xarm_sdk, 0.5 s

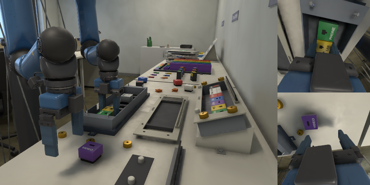R 369 -410 867, 0 0 -100, 0 -100 0, 94. L 354 -121 835, 0 0 -100, -100 1 0, 44. Base. Camera 664 -804 1118, -27 92 -27, 96 28 2
right.set_servo_cartesian([369.0, -409.6, 867.2, 179.9, -0.1, 0.0])
right.set_gripper_position(850)
left.set_servo_cartesian([354.4, -120.8, 835.1, -179.8, 0.0, -90.3])
left.set_gripper_position(395)
base.move(0.0, 0.0, 0.0)

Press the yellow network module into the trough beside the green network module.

right.set_servo_cartesian([369.7, -409.9, 867.3, 180.0, -0.1, 0.0])
left.set_servo_cartesian([353.6, -120.6, 835.8, -180.2, 0.1, -90.3])
left.set_gripper_position(490)
base.move(0.0, 0.1, 0.0)
